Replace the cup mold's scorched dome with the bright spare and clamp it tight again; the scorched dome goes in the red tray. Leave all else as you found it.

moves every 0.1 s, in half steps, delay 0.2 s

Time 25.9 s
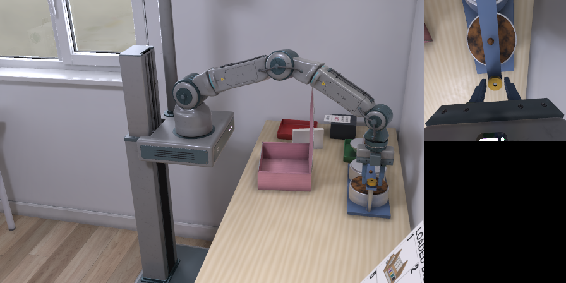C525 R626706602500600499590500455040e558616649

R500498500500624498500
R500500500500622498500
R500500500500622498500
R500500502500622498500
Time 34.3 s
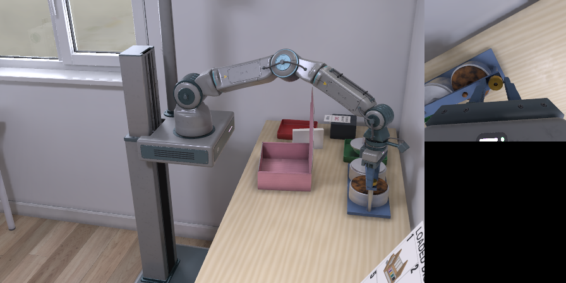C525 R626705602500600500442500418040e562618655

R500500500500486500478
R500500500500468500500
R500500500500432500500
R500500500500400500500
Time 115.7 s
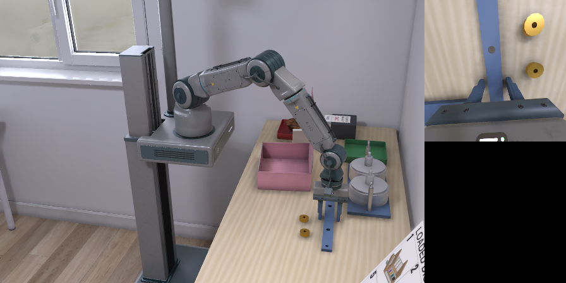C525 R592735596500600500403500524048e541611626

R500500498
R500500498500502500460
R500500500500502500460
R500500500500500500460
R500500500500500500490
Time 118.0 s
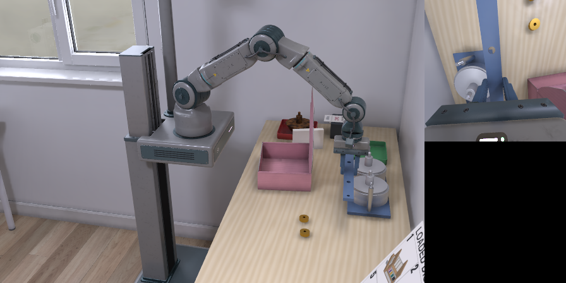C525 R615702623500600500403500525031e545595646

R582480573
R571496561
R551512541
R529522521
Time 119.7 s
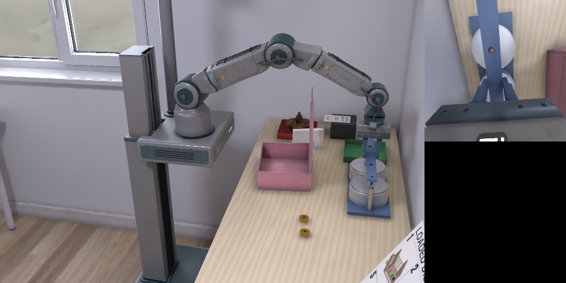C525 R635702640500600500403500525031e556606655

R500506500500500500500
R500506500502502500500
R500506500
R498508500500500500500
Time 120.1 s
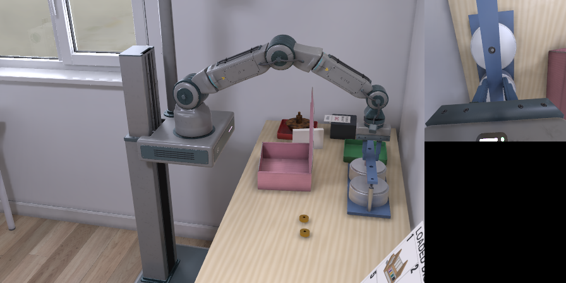C525 R635704640500600500403500523031e557607655

R498514500
R500518500
R500518500
R500514500
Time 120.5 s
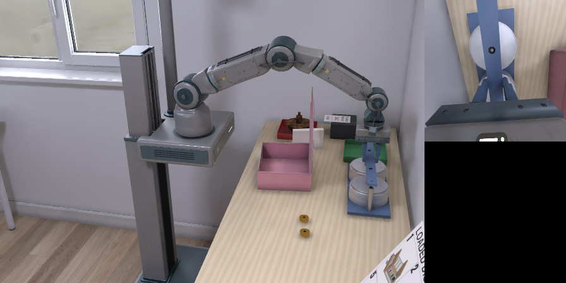C525 R635706640500600500403500524031e558609655

R500510500
hold
hold
R500502500500500500516
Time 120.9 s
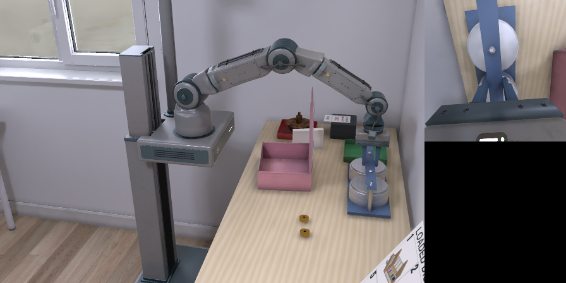C525 R635709640500600500403500524031e558610655

hold
hold
hold
hold
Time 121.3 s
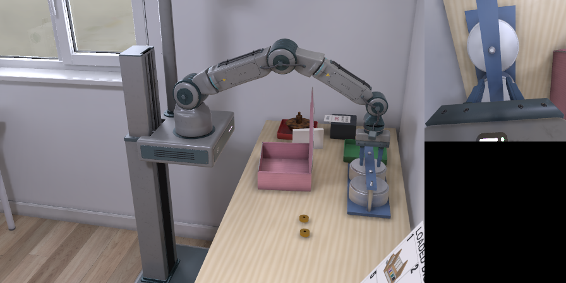C525 R635709640500600500403500524047e558610655

hold
R500478500
R495456497
R482444481
R464452462
R442468436
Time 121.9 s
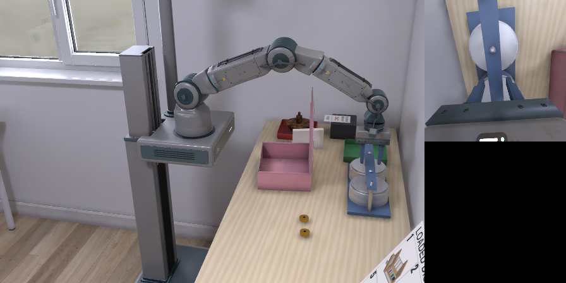C525 R635704640500600500403500524047e556606655

R423486422
R409504412
R405518415
R404530419
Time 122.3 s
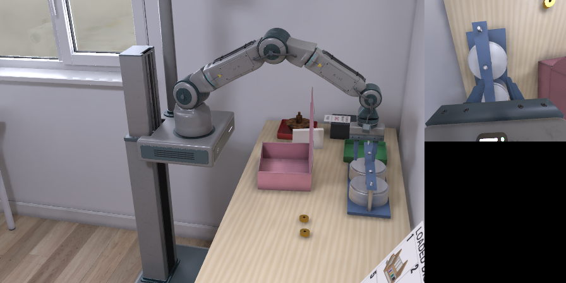C525 R622699627500600500403500524047e547597647

R403538426e460480461
R401546432e461488461
R400552439e463494460
R399558445
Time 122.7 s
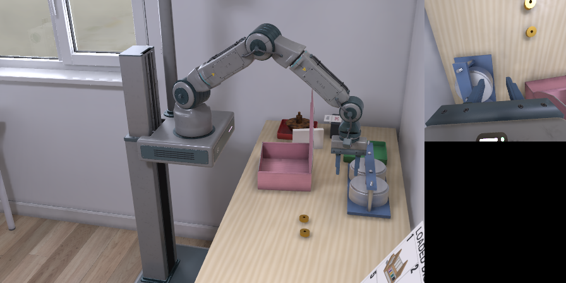C525 R603705611500600500403500524047e538593638

R400560449
R404562458
R414558466
R434546477
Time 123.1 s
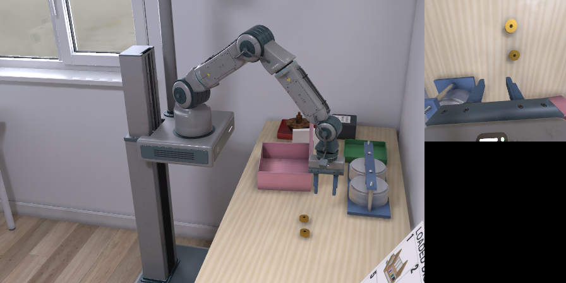C525 R583717600500600500403500524047e531594630

R454532483
R476516491
hold
hold
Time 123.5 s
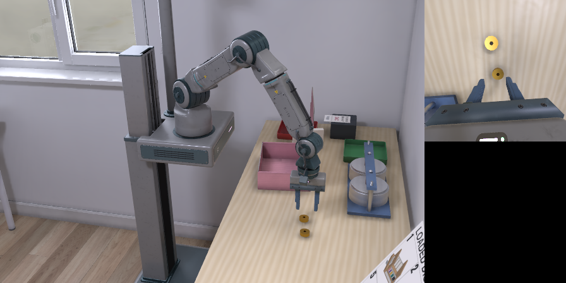C525 R571725596500600500403500524047e528596625

hold
hold
hold
hold
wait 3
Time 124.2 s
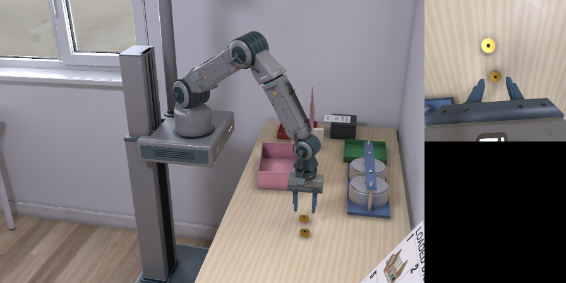C525 R571725595500600500403500524047e528595625

R495496476
R492494453500502500500
R489494425
R490496418502502500500
R489508427500502500500
R491524447500502500500
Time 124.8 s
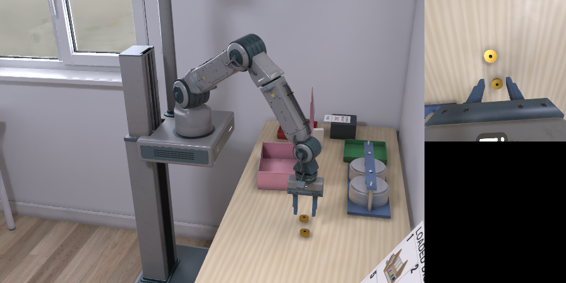C525 R569724585500600500403500525047e524599619

R496536472
R500540490
R500540500
R500536502
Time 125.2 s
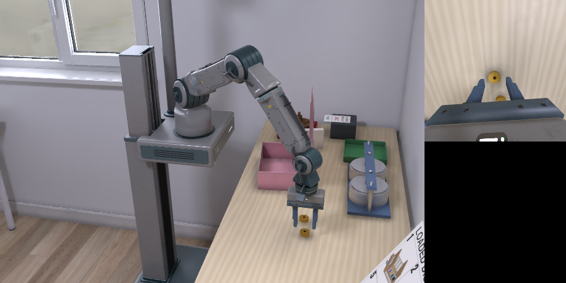C525 R568729576500600501403500526047e524606614

R500522502
R500508500
hold
hold
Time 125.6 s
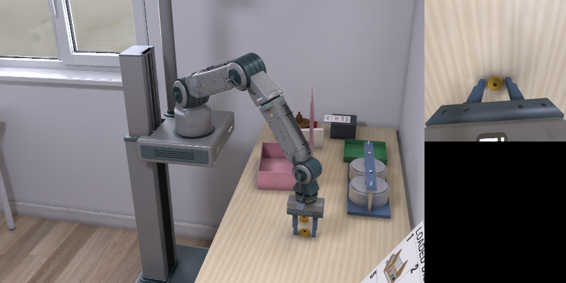C525 R568735576500600500403500526047e525609613

R500500500500500500460
R500500500500500500460
R500500500500500500467
hold
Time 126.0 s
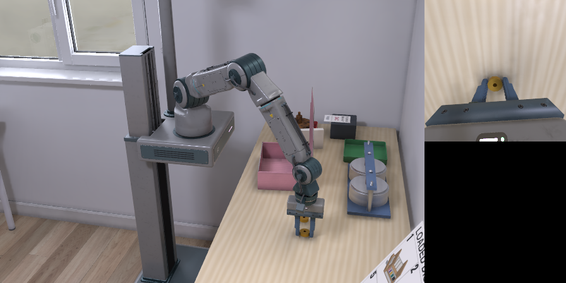C525 R568735576500600500403500526031e525609613

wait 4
R503476504
R510454510
R534436528
R557436550
R579438568
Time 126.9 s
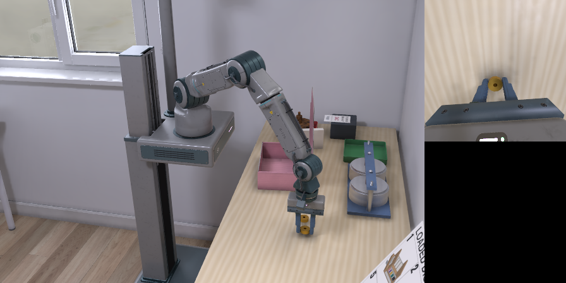C525 R569729577500600500403500526031e525604616

R586444581500502500500
R589450588e548474564
R588456592
R586458595
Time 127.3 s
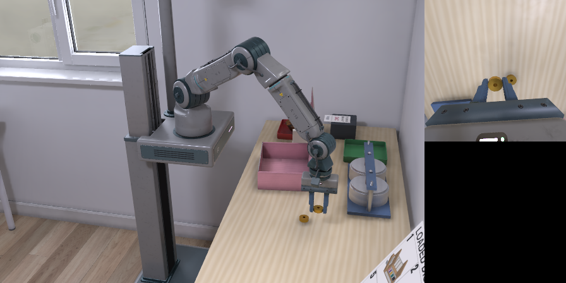C525 R582719589500600500403500526031e530599624

R585462597
R583464600
R582466602
R578466605
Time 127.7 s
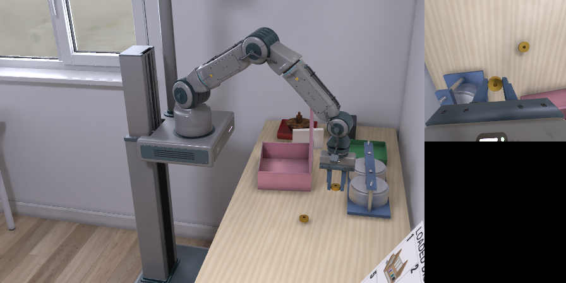C525 R602710610500600500404500526031e541595640

R577468607
R575472607
R573476610
R571476610
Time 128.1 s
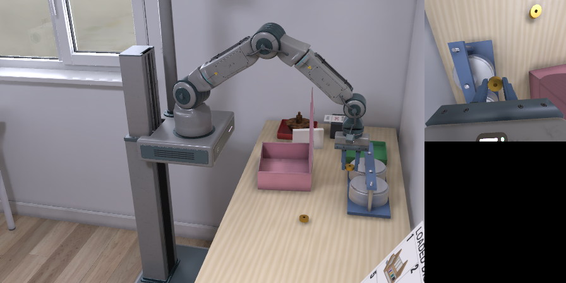C525 R617703631500600500404500526031e548595652

R572478612
R570482614
R566488615
R561496608
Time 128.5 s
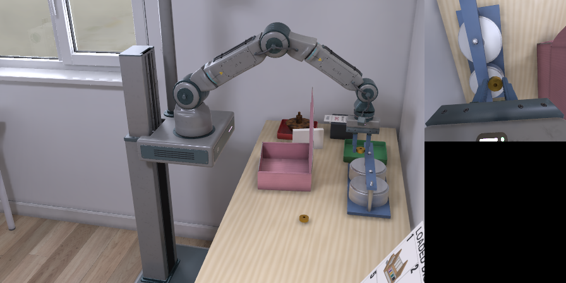C525 R631699653500600500404500526031e555599663

R552504598
R537516570
R520522541
R509516514
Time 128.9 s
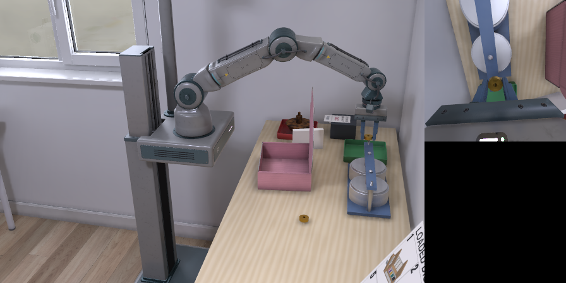C525 R643698674500600500404500526031e562607674

R503506504
hold
hold
hold
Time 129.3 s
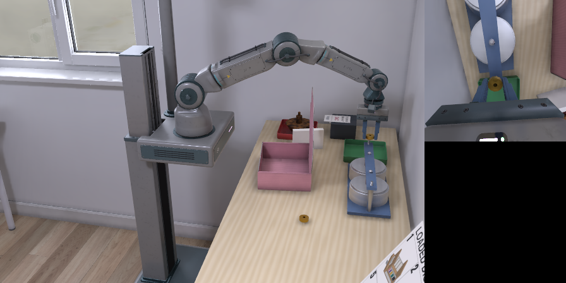C525 R645701678500600500404500526031e563609675

hold
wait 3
R500502502500470500500
R498504502500440500500
R498508500500422500500
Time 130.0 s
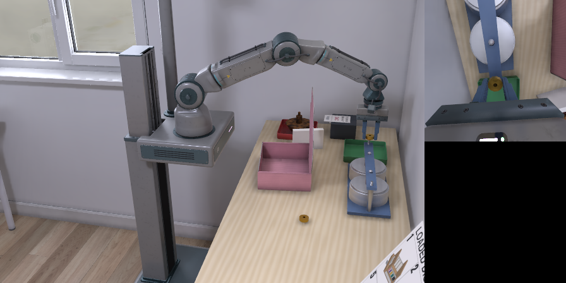C525 R644701678500600500403500526031e563610675

R498510498500420500500
R500510500500420500500
R500510500500420500500
R500508500500420500500
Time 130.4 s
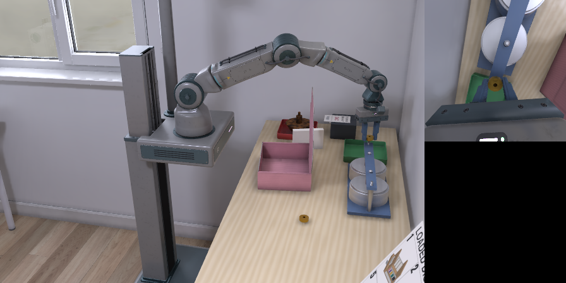C525 R644703678500600500404500473031e563611671

R500508500500420500500
R500508500498420500500
R500508500498424500500
R500504502500450500500
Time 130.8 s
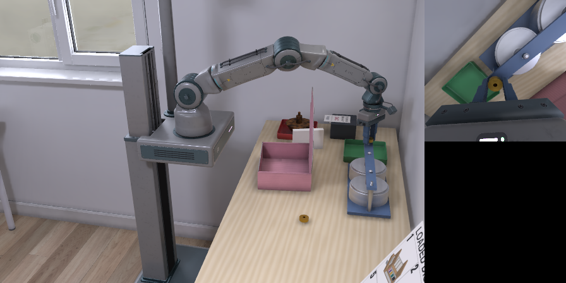C525 R644705678500600500432500426031e563613668

hold
hold
hold
R500502500500532500500
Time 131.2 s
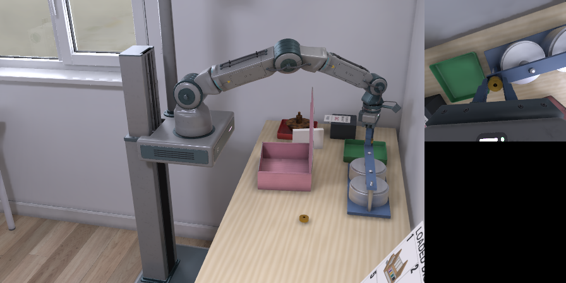C525 R644705678500600500456500410031e563614666

R500502500500568500500
R500502500502600500500
R500502500502616498500
R500502502500624498500
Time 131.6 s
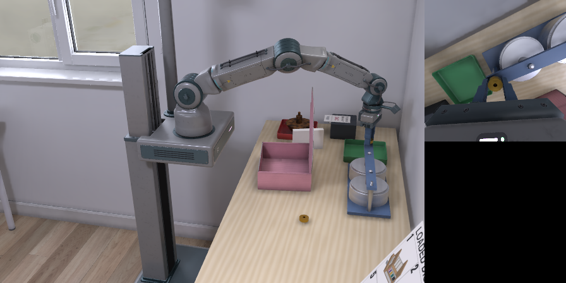C525 R644705678500600500432500426031e563613669

R500502502500626498500
R500502502502626498500
R500502502502626498500
R500502502502626498500
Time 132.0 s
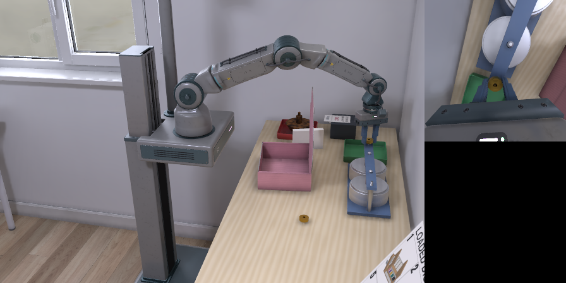C525 R644705678500600500400500502031e564611674

R500502502500624498500
R500502502500624498500
R500500502500626498500e502498538
R500500502500626498500
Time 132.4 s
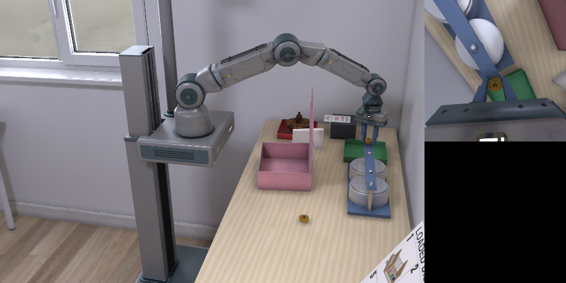C525 R644705678500600500436500577031e564611679

R500500502500626498500
R501500504500624498500
R501500504500624498500
R501500504502624498500
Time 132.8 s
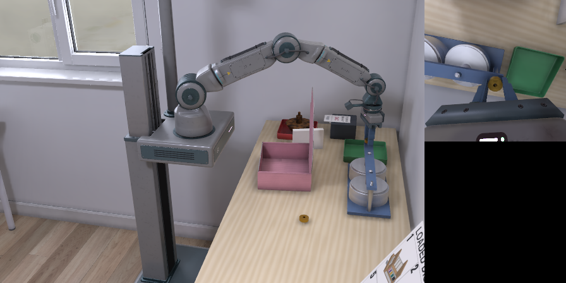C525 R644706678500600500518500598031e564611686

R501500504502626498500
R503500504502626498500
R503500504502626498500
R503500504502624498500
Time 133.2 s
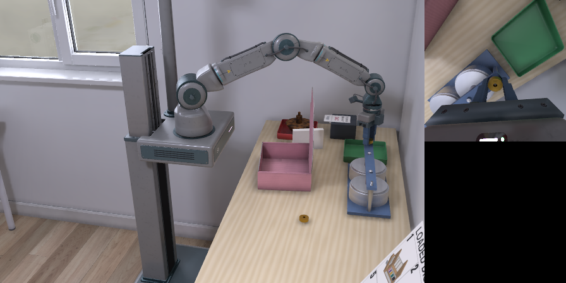C525 R644706678500600499586500550031e564612692

R503500504502624498500
R502500502502624498500
R502500502501626496500
R502500502499626496500
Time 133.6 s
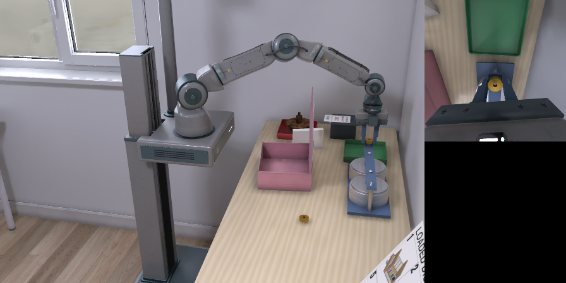C525 R644706678499600500594501467031e565615696

R502500502500618498500
R503500504500576498500
R501500504500532498500
hold
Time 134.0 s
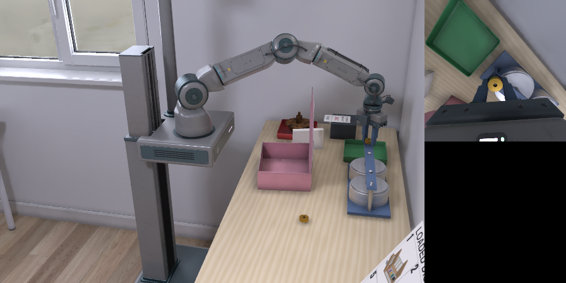C525 R644706678500600500547500412031e565616700

hold
R500500502500484500510
R500500502500466500500
R500500500498428500500
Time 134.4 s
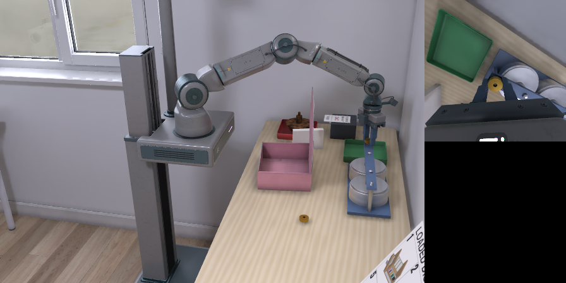C525 R644706678500600500534500406030e565616700

R500500498498394500500e498490488
R500498498498374500500
R500500498500372502500
R498500500500372502500
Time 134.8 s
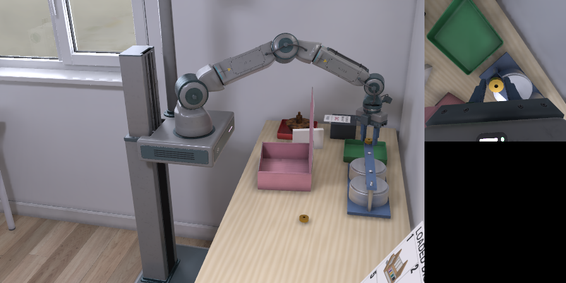C525 R644706678500600500579500438040e565615698

R500500498500370502500
R500498500498370500500
R500498498498370500500
R500500500500372502500
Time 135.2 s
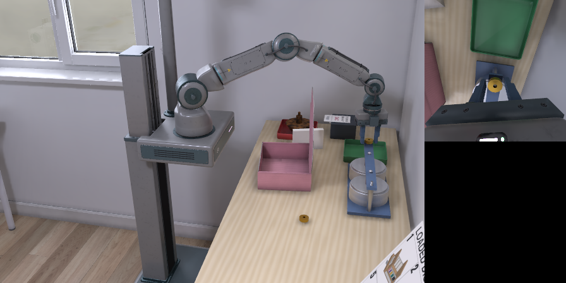C525 R644706678500600500597500522040e565612692

R500500500500372502500
R500500500500372502500
R500498498498370500500
R500498500498370500500
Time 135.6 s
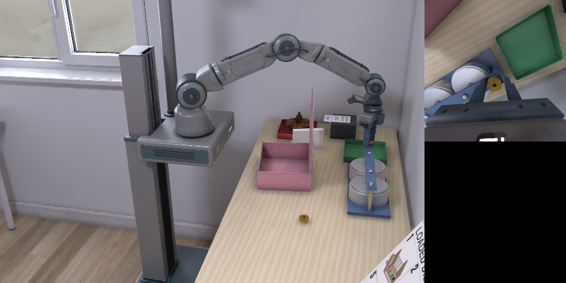C525 R644706678500600500544500590040e564611686

R500500500500370500500
R498500500500372502500
R498500498498372502500
R500500500498370502500
